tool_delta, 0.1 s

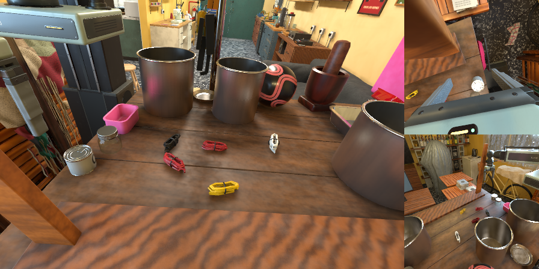R -339 211 297, 0 100 0, -99 0 13, 110. Camera 447, 4 58 81, 100 -7 0

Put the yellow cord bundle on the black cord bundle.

hold
